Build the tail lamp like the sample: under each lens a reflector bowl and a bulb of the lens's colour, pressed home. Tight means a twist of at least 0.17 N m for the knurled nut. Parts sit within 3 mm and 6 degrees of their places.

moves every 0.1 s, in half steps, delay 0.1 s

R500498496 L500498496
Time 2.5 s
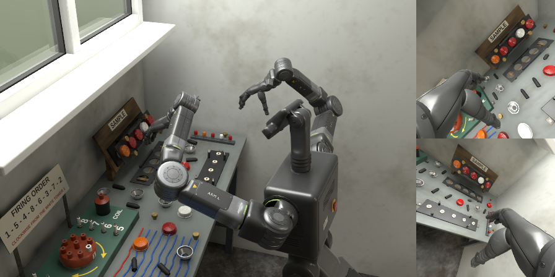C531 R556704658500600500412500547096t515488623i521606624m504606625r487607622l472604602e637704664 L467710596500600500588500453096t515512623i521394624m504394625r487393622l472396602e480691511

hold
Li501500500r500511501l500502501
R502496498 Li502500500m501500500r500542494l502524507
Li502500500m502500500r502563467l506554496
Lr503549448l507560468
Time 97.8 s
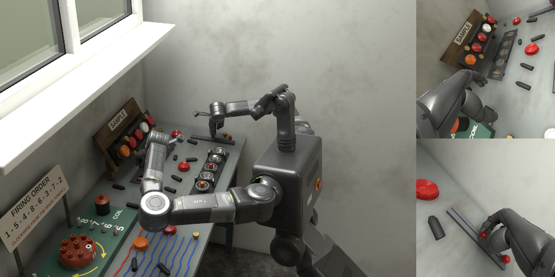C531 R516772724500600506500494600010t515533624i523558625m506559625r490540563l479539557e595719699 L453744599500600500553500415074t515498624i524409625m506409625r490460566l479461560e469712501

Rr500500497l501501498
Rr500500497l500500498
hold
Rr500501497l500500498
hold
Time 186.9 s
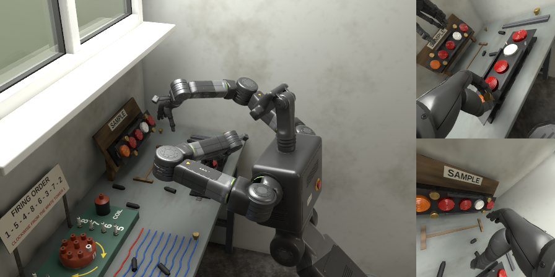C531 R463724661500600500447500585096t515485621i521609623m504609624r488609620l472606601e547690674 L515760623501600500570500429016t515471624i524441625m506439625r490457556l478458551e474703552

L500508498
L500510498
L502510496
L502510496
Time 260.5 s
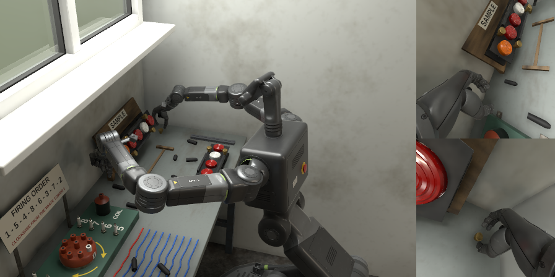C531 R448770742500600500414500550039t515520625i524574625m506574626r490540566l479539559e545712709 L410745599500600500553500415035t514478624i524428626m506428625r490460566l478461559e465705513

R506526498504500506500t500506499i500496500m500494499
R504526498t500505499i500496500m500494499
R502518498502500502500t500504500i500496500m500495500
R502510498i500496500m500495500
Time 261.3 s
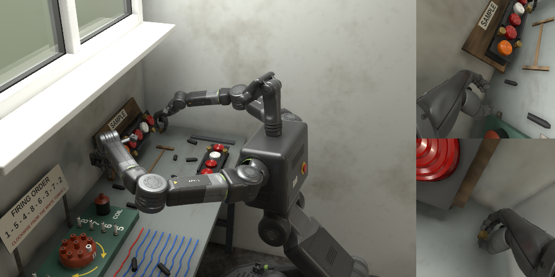C531 R448776741496600502414495550019t515529625i524564625m506562626r490540566l479539559e547714710 L410745599500600500553500415035t514478624i524428626m506428625r490460566l478461559e465705513

Rt500504499i500499500m500496499
Rt501512497i499499499m499494498r500501498l500500498
Rt501511498m499496499r500500497
Rt501510497i499497498m500495498r500500497l501500497
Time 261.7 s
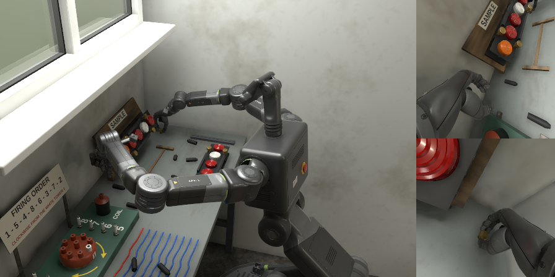C531 R448777741496600502414495550017t515530624i524562626m507562625r490540566l479539559e547714710 L410745599500600500553500415035t514478624i524428626m506428625r490460566l478461559e465705513

Rt500510498i500496499r500500497
Rr500500497l501501498
Rr500500497l500500498
R502490500r500500497l500500498
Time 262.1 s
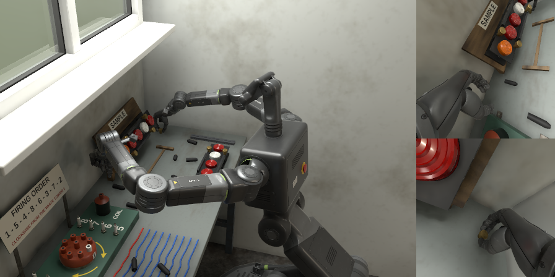C531 R448777741496600502414495550017t516531624i524563625m507562625r490540562l479540556e547714710 L410745599500600500553500415035t514478624i524428626m506428625r490460566l478461559e465705513

R502478500
R502454500m499494498r500501497l500501498
R502426498e500462498
R508406484498502500500
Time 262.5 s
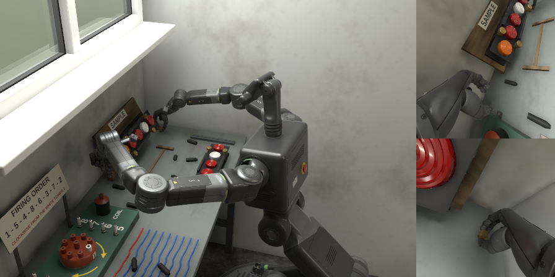C531 R448773741496600502414495550017t515531625i524563625m507562625r490540559l479540553e547712711 L410745599500600500553500415035t514478624i524428626m506428625r490460566l478461559e465705513

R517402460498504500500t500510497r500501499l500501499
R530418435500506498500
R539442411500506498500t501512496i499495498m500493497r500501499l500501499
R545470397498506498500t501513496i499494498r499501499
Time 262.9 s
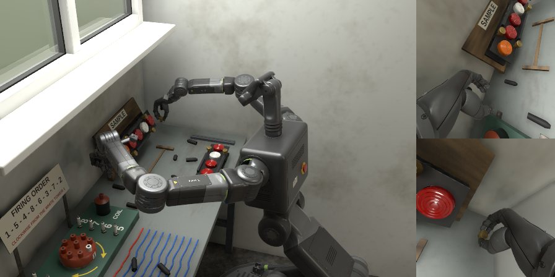C531 R451755735496600502415496552016t515531624i524563625m506562626r490541557l478541552e553700712 L410745599500600500553500415035t514478624i524428626m506428625r490460566l478461559e465705513

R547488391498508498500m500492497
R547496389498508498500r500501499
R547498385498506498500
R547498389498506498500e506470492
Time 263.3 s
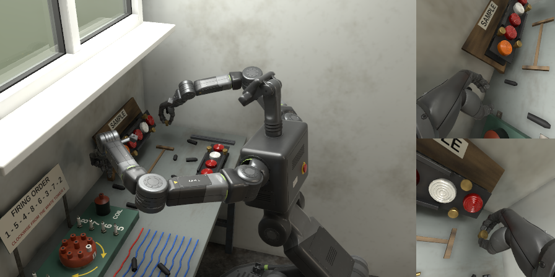C531 R460751713497600502418497557016t515531624i524562625m506562625r490542556l478542551e560693714 L410745599500600500553500415035t514478624i524428626m506428625r490460566l478461559e465705513

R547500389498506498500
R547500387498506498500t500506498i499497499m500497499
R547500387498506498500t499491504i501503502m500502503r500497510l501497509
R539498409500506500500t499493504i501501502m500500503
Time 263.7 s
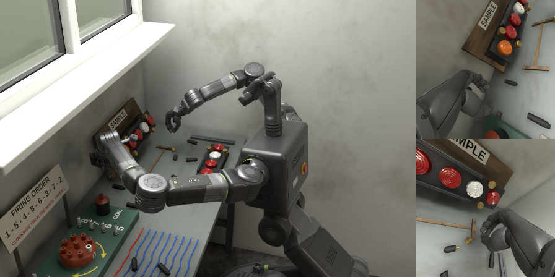C531 R470751691498600501420497560000t516544621i523557623m506554623r490543556l478542551e560687712 L410745599500600500553500415035t514478624i524428626m506428625r490460566l478461559e465704513

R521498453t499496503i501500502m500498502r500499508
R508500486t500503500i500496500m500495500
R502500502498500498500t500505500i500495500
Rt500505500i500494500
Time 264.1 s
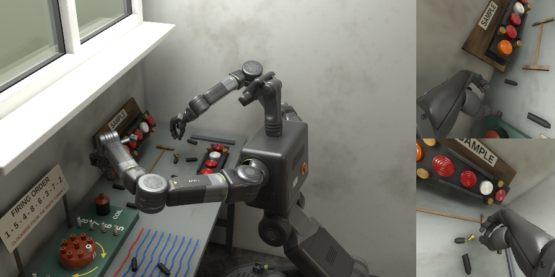C531 R475751679497600502422497563002t515538624i524557626m506553626r490540566l479539560e558685709 L410745599500600500553500415035t514478624i524428626m506428625r490460566l478461559e465705514

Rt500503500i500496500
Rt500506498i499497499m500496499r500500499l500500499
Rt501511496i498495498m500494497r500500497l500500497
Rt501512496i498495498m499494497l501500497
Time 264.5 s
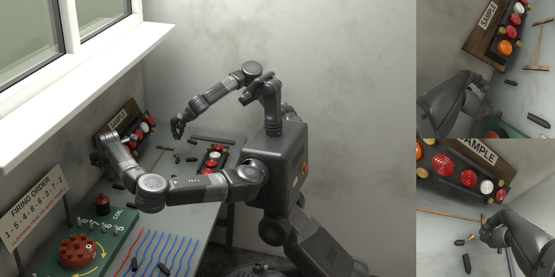C531 R475751679498600501422498563000t515542624i524552626m506551626r490540566l479539560e557685710 L410745599500600500553500415035t514478624i524428626m506428625r490460566l478461559e465705514

Rt500503499i500499499m499498499r500500497l501501497
Rt500502499i500500499
Rt500494501i501510502m500495495l500500499
Rt499478504i499526504m499488480
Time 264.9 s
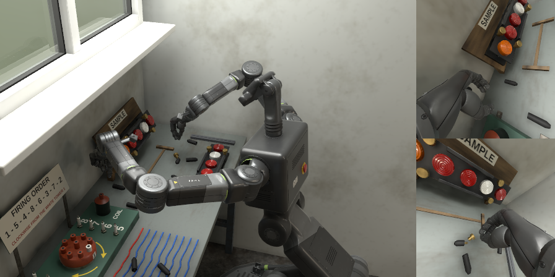C531 R475751679498600501422498563000t515543624i523552625m506550625r490540562l479540556e557685710 L410745599500600500553500415035t514478624i524428626m506428625r490460566l478461559e465704513

Rt498465503i497540502m499489463r500500502l500500501
Rt499458498i494536498m500498459r500500503l500500502
Rt502471497i496527495m501505472r500501503
Rt501480496i495513496m501505488r500500502l500500502
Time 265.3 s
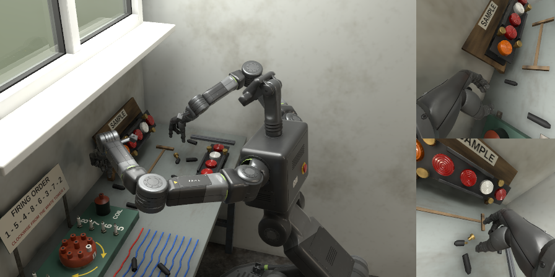C531 R475751679498600501422498563042t514508627i521592628m505538587r490540564l479539557e557685710 L410745599500600500553500415035t514478624i524428626m506428625r490460566l478461559e465704513

Rt500490497m501502497r500500502
Rm501501499l500500501
R502500500502496500500t500505501i499496501
R500502504506486502500t500512501i499490501
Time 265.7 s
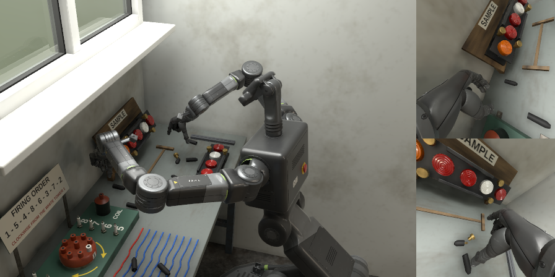C531 R475751679498600501422498563070t515489623i516605624m506543575r490540566l479539559e557685710 L410745599500600500553500415035t514478624i524428626m506428625r490460566l478461559e465704513

R498508506508476504500t500514501i499489501
R498512508510470504500t500511500i500488500
R500516506512466502500t500511500i500488500
R500518504514464502500t500511500i500488500
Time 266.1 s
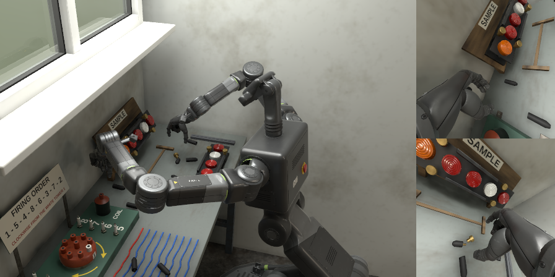C531 R474753680496600506414494551049t515503625i515592625m507544574r490540566l479539559e559687711 L410745599500600500553500415035t514478624i524428626m506428625r490460566l478461559e465705513

R502518502514466502500t500504500i500498500
R502518500514466502500t500499500i500499500
R502518500514466500500t500502500i500497500
R502518502516466500500i500494500r500500499
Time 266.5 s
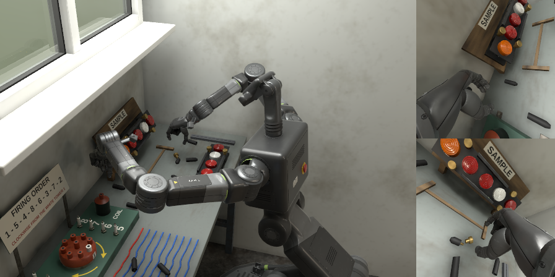C531 R473757681492599514404489527037t515511625i515583625m507544574r490540566l479539559e562689714 L410745599500600500553500415035t514478624i524428626m506428625r490460566l478461559e465705513

R502516500516466498500t500499500i500499500r499500500
R502518500516466498500t500499500i500499500e504502502
R502518500514466498500t500506499i500494499m500500499r500500499e504496500
R502518500516466496500t500503500i500499500m499500500r501500500e500502500
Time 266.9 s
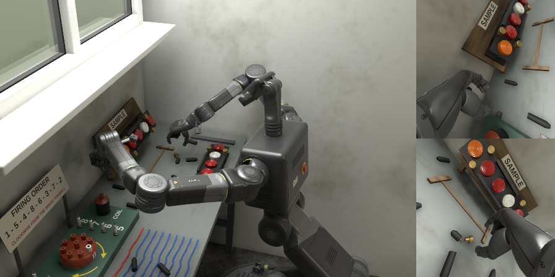C531 R473761681489597523401488502035t515511625i515580625m507544574r490540566l478539559e563691715 L410745599500600500553500415035t514478624i524428626m506428625r490460566l478461559e465705513

R502516500516466496500i500502500e500500500
R502520498516468494500
R502516498516468494500r499500500
R504520498516468494500m501500500
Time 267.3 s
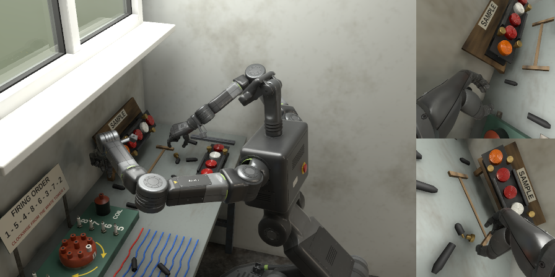C531 R473765681485594531403492477032t515515625i515579625m506544574r491540566l479539559e564690714 L410744599500600500553500415035t514478624i524428626m506428625r490460566l478461559e465704513

R502518498516470494500
R502518498512480496500
R502514498506490498500
R502508500
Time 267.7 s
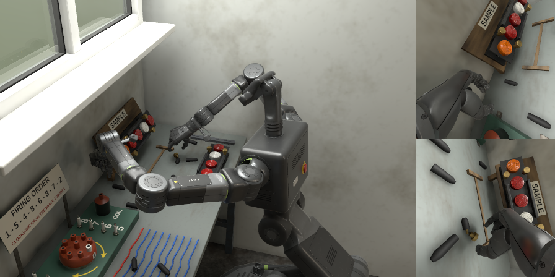C531 R473769681482591538409499458032t515514625i515579625m507544574r490540566l478539559e562689714 L410745599500600500553500415035t514478624i524428626m506428625r490460566l478461559e465704514

R502502500500498500500
R502498500
hold
hold
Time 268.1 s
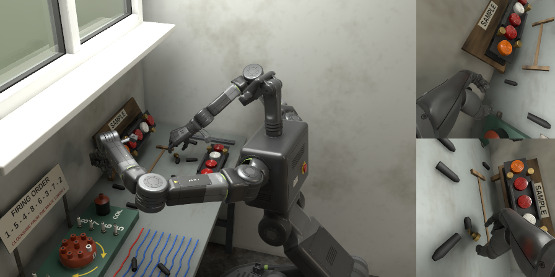C531 R473770681481591538410500456032t515514625i515579625m507544574r490540566l478539559e561690714 L410745599500600500553500415035t514478624i524428626m506428625r490460566l478461559e465704514

hold
R502502502500502500500t500503500i500497500
R500508504t500505500i500496500
R500516506500504500500t500502500i500498500
R498522508t500504500i500497500
R498524508500504500500t500499500i500499500
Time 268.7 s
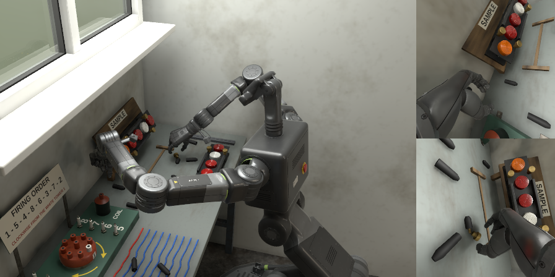C531 R473772682482591538409500458027t515518625i515576625m507544574r490540566l478539559e561691714 L410745599500600500553500415035t514478624i524428626m506428625r490460566l478461559e465704513

R498522508500504500500t500499500
R500518506500504500500i500501500
R500514504
hold
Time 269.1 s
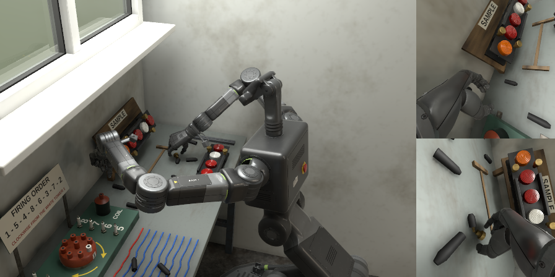C531 R472777684483591539408500460027t515517625i515575625m507544574r490540566l478539559e559695714 L410745599500600500553500415035t514478624i524428626m506428625r490460566l478461559e465704513

hold
hold
Rt500506500i500495500
hold
Rt500506500i500495500
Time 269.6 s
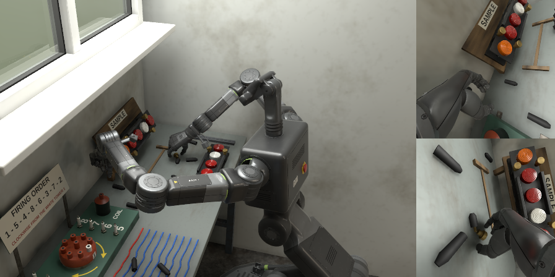C531 R472778684483591539408500460026t515518625i515575625m507544574r490540566l478539559e559696714 L410745599500600500553500415035t514478624i524428626m506428625r490460566l478461559e465704513

Rt500505500i500495500
Rt500505500i500495500
Rt500505500i500495500
Rt500505500i500495500
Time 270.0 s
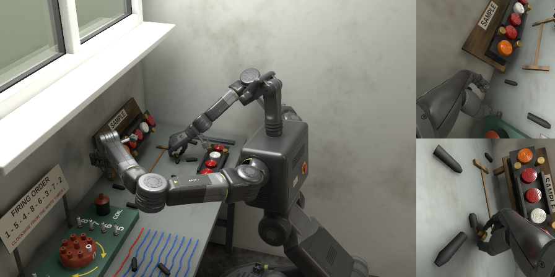C531 R472778684483591539408500460015t515526625i515568625m507544574r490540566l478539559e559696714 L410745599500600500553500415035t514478624i524428626m506428625r490460566l478461559e465704513

Rt500505500i500495500
Rt500503500i500497500
Rt500504499i500496499
Rt501509497i501492497m500500497r500500498l501500498
